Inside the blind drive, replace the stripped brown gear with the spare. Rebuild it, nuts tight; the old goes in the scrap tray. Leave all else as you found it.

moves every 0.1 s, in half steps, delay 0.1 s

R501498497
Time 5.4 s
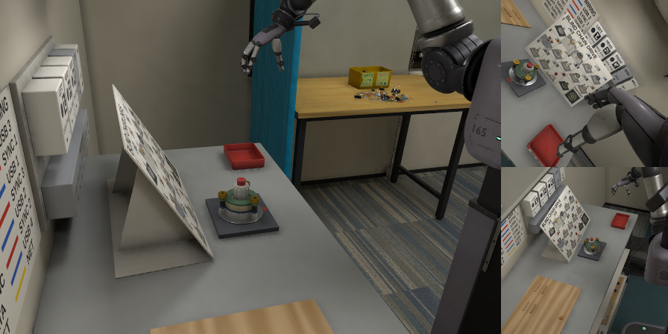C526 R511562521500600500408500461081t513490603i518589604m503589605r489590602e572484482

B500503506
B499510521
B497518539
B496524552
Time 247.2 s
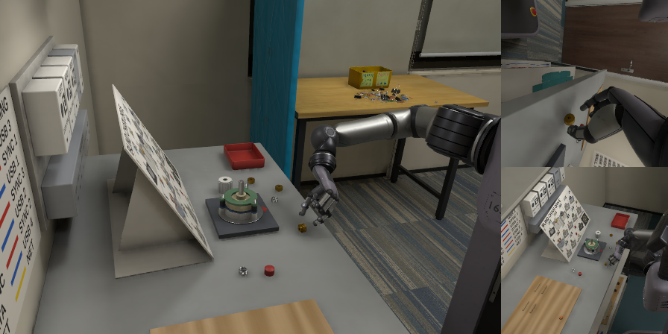C526 R538630452442571461556500417020t513517605i513562606m505536562r492534555e617592515

R487514488
R488514490
R488514490
hold
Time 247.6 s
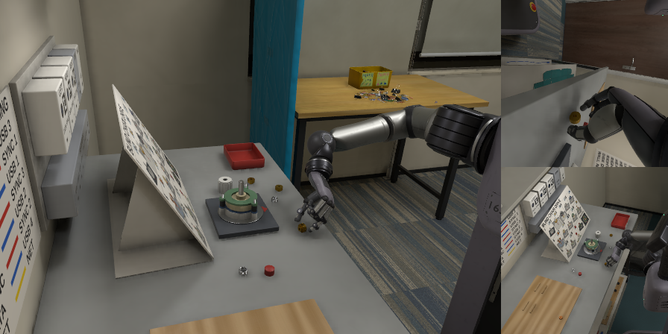C526 R536633450441571462554500416020t513517605i513562606m505536562r492534555e614592515

hold
hold
hold
Rt500506500i500494500
hold
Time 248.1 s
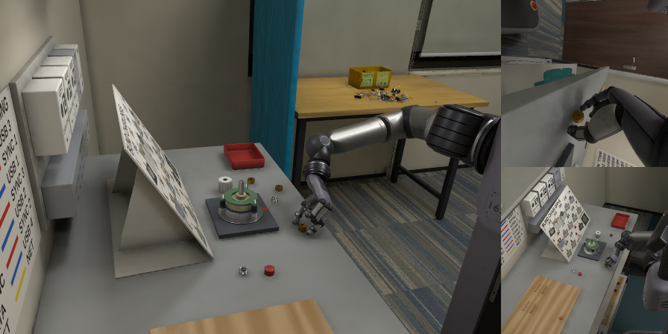C526 R535634450441571462554500416020t513517605i513562606m505536562r492534555e612592515

Rt500506500i500494500
Rt500505500i500494500
Rt500504500i500494500
Rt500504500i500493500
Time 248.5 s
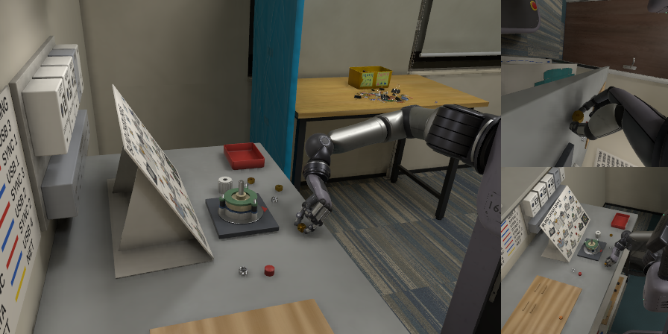C526 R535634450441571462554500416009t513524605i513554606m505536562r492534555e612592515

Ri500498500
Rt500505499i501493498
Rt501511497i502488496m500500498r500500498
Rt501515495i502485494m500500497
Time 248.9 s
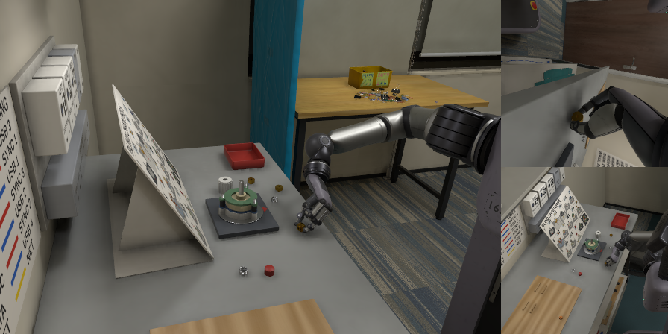C526 R535634450441571462554500416007t513525605i513552606m505536562r492534555e612592515

Rr500500497
Rt501516495i503484495m500500497
Rr500500498
Rm500500497r500500498
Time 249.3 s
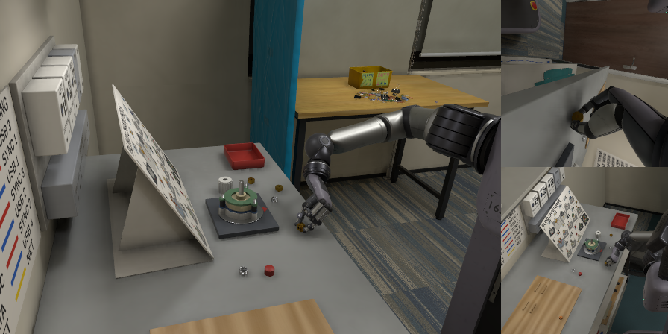C526 R535634450441571462554500416006t512526605i513551606m505536559r492534552e612592515

hold
Rt503516495i502484494m500500497r500500498
R501498497
R503494501m500500498r500501498
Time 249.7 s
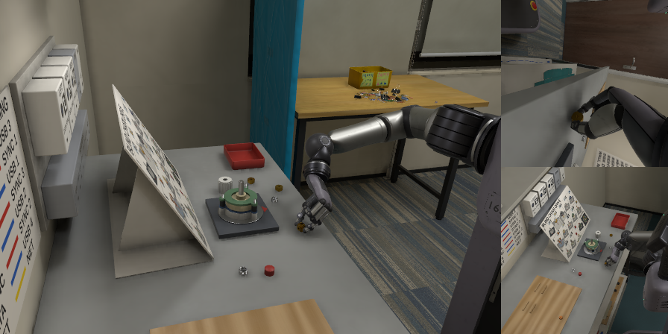C526 R535634450441571462554500416005t512526605i514551606m505537555r492534550e612592515

R505488502
R505484502m500501498r500501498
R507476501
R508466503
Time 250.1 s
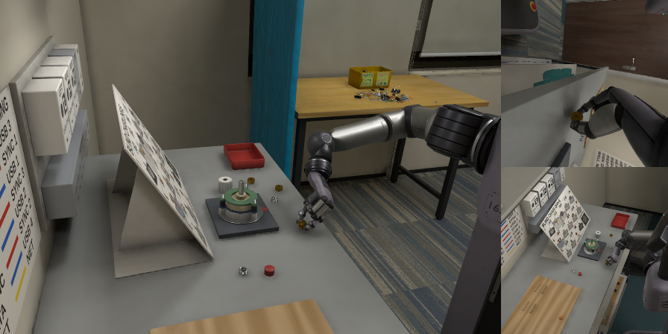C526 R536632450441571462554500416006t513526605i514551606m505537553r492535548e613592515

R509458504
R509456504r500501499
R505464502
R504478500
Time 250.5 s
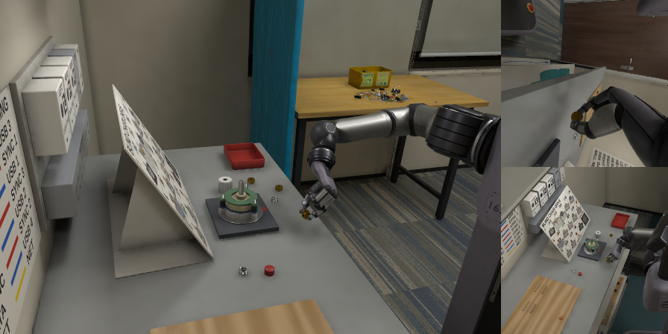C526 R537626451441571462554500416006t513526605i514551606m505538553r492536547e615591516

hold
hold
hold
R502490499496508493500
R507478501490518485500
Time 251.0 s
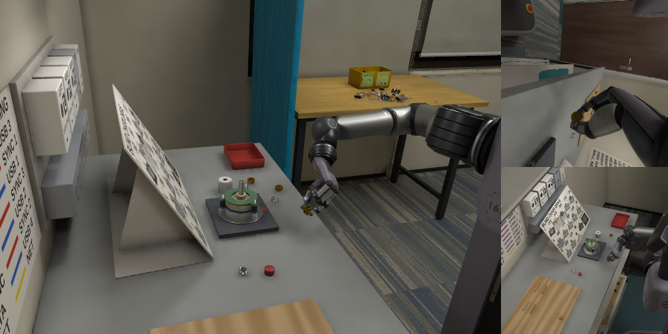C526 R538624451441571462554500416006t513526605i514551606m505538553r492536547e616590516

R509466504482532473500
R508460512477540463500t503516495
R502460526471548456500
R493466539469550453500
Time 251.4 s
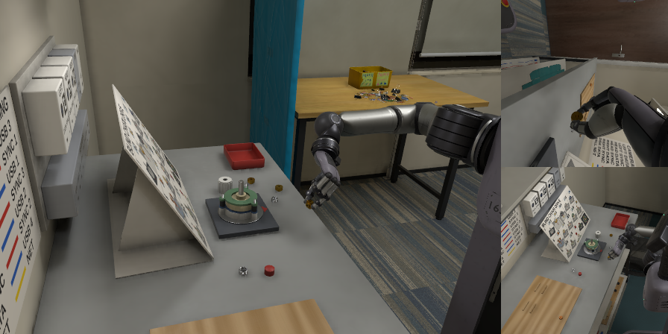C526 R539619453445576464540486409006t513526605i514551606m505538553r492536547e620590515

R481478555468552451500
R471488566468552451500
R463494573468554451500
R462498575468554451500
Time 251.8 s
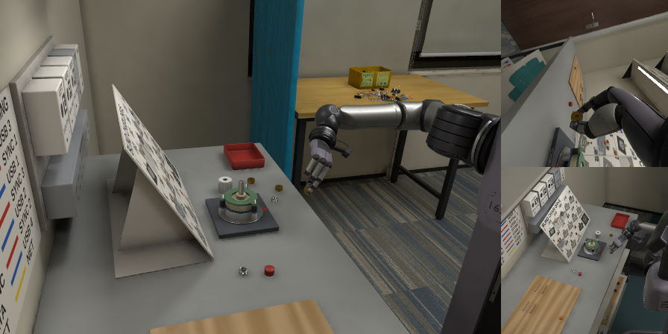C526 R537615461458583464503462408006t514525605i514551606m505538553r492536547e624588515

R463498577468554451500
R461500578468552451500e491486505
R461500578470552450500e489482505
R461500578470552450500
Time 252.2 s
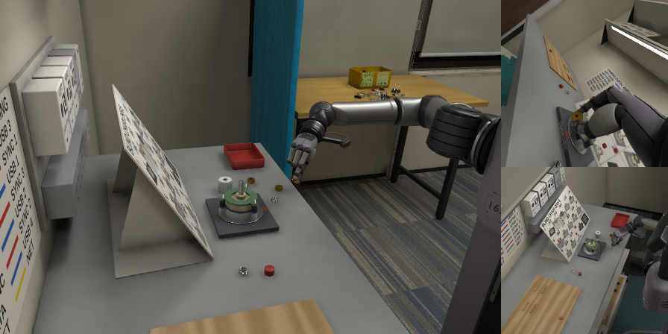C526 R531615475471587459462450422006t514525605i514551606m505538553r492536547e624585515

R463498577470554450500
R463498577469554453500
R463500577469554453500
R463502577469554453500
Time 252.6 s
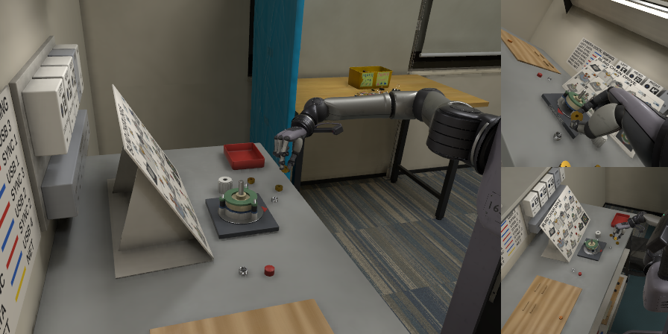C526 R525615489483585450427455449006t514525605i514551606m505538553r492536547e621580517

R464506574470552450500
R467510568471550452500
R473520554475544459500
R481534539478538466500
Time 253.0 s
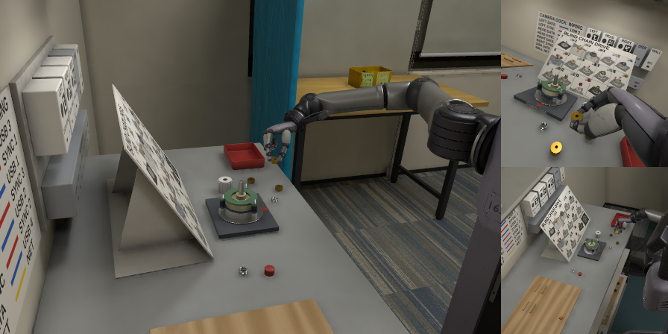C526 R519616502490578439405474483006t514525605i514551606m505538553r492536547e615574518

R489548523484532472500
R495560512486526478500
R499564503490522480500
R500560500491518482500
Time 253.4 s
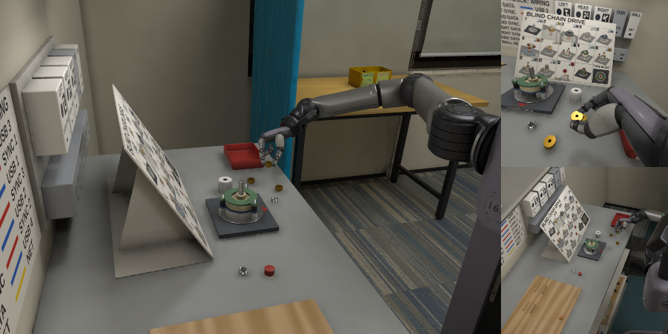C526 R517623507490572432400491505006t514525605i514551606m505538553r492536547e612572518

R501548497494514488500t503516495i501485494
R501534497
R501526497
R499520498
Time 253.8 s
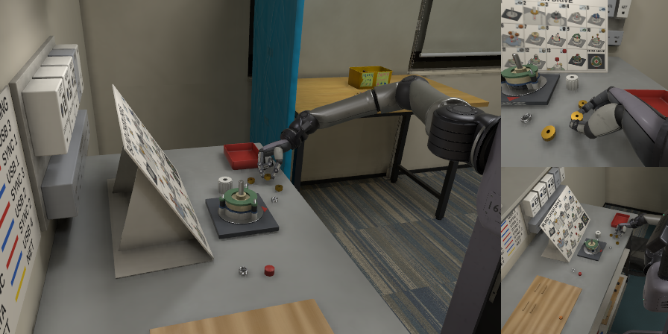C526 R517632507490570429401500514006t515525605i513550606m505538553r492536547e610574518

R499514498
hold
hold
hold
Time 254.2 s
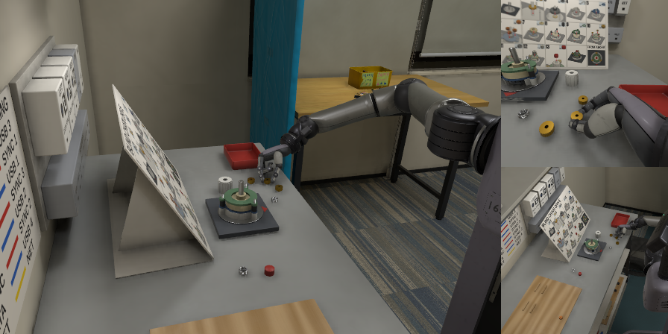C526 R516635507490570429401500514006t516525605i513550606m505538553r492536547e609575518

Rt500508498i501493498
R499500498500498500500t500499500i500499500
Rt500498500i500501500
R499500498500500500500t500497500i500502500
Rt500497500i500504500
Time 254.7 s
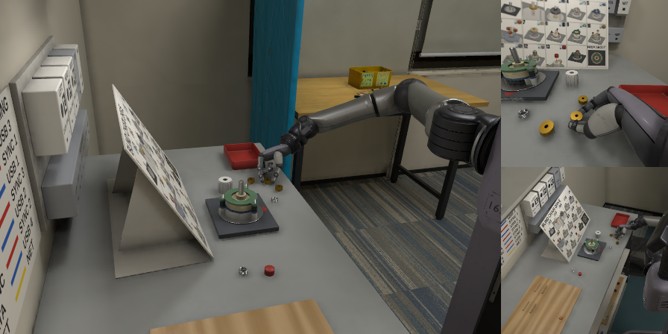C526 R516635507490570429401500514009t516523605i513551606m505538553r492536547e609576518

R501498497t499495500i499509500m500500502r500499502
R501488497t498496499i499510499m500498503r500498505
R500474496t497499499m500499506r500498506
R499458498i500502500m500500505r500499505
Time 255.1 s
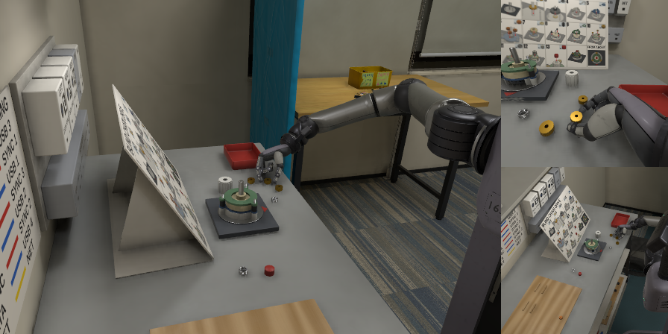C526 R517635507490570429401500514016t515519605i513558606m505537554r492535549e609575518

R499446498502498499500i500499500m500500505r500500504
R498426496511488504500i500498500m500500504
R498410492522474507500i500498500m500500502
R495396485536460513500m500500502r500500501
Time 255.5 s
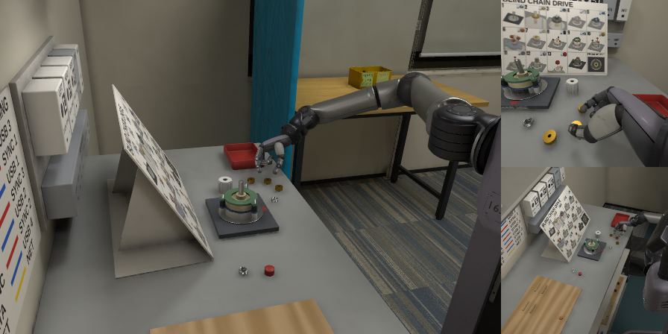C526 R516626507491571430401499512016t513519604i512560605m505536561r492534554e611570518

R489394470546448515500
R477410442549444518500
R467434413548442516500
R458462391544446516500m500501500
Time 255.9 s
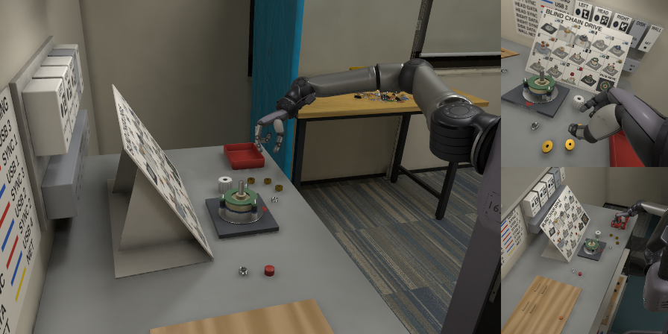C526 R515609504501586448402492484016t513519604i512559605m505536562r492534555e608562517

R455482381541452515500
R455494377539456514500
R455496377538456512500
R456498379536458513500
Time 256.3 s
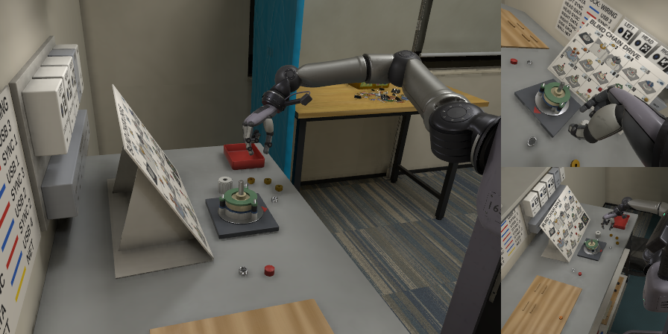C526 R508605485505596474412492453016t513519604i512559605m506537562r492534555e598557515

R460498386533460512500
R468498406528468511500
R477498429520476508500
R486498460512486505500
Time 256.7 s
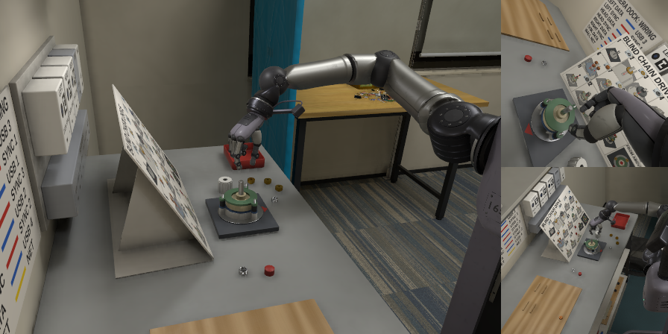C526 R501605467503600495427498432016t513519604i512559605m506537562r492534555e584558512

hold
hold
hold
R501500497
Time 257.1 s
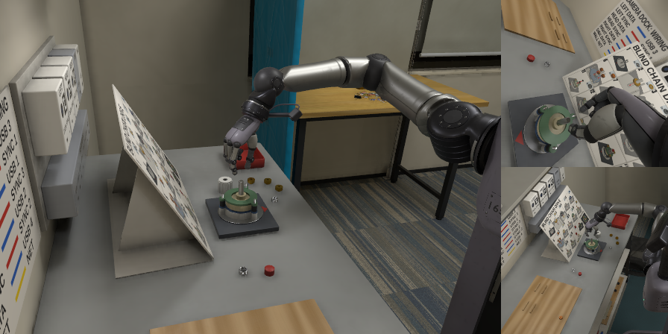C526 R499605462500600500431500428016t513519604i512559605m506537562r492534555e580559510

Rt500497501i500504501m499500504
Rt500488502i502514502m499501518
Rt500478501i504522501m498524537
Rt500475498i504523498m499546537
Rt500481497i506517497m501546523
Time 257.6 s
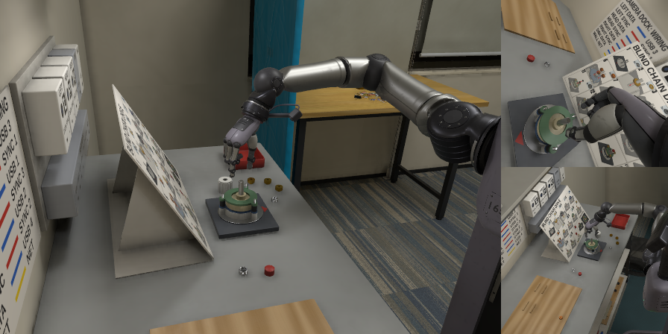C526 R499605462500600500431500428035t513508606i514573607m504539582r492534555e580559510

Rm502533507
Rm502515500
hold
hold
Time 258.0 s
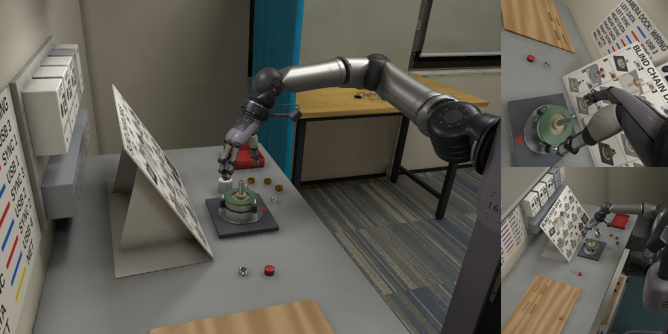C526 R499605462500600500431500428081t513490603i520588605m505587606r492534555e580559510

Rm500501500
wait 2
Re499514503
Re498528505
Re496538506
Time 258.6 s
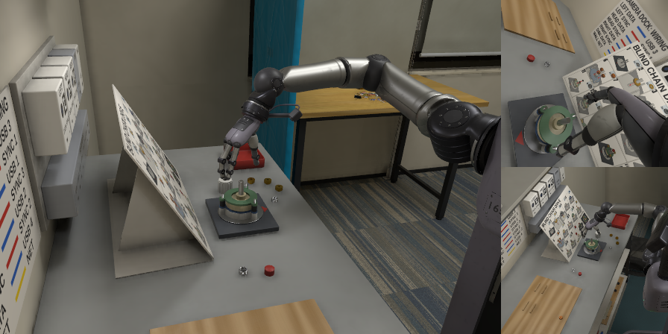C526 R499605462500600500431500428081t512489603i520589604m506590605r492534555e580560511

Re496536504
Re497534504
Re497536504
Re496532502
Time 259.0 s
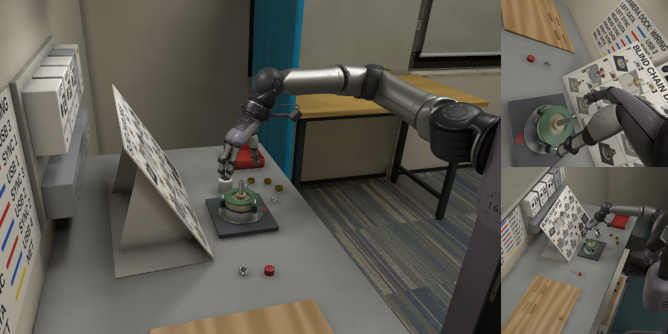C526 R499605462500600500431500428081t512489603i520589604m506590605r492534555e580566511

Re496530502
hold
hold
hold
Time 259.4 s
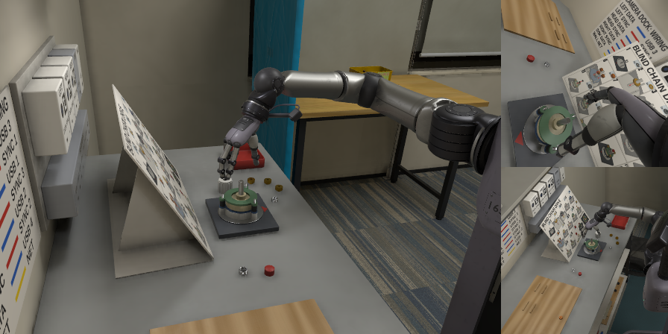C526 R499605462500600500431500428081t512489603i520589604m506590605r492534555e579571512

hold
R502516499
R502536499
R502548499
R502544499
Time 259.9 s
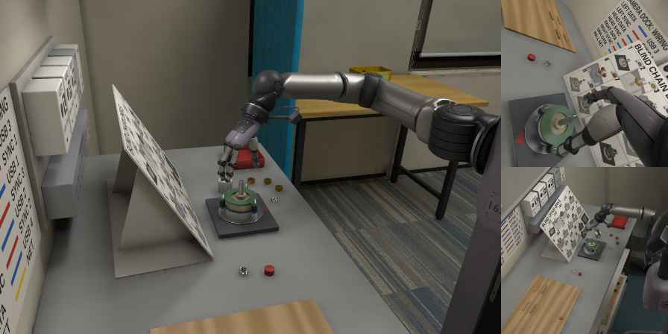C526 R499608462500600500431500428081t512489603i520589604m506590605r492534555e579571512

R502528499
R501514497501500502500
hold
R501500497
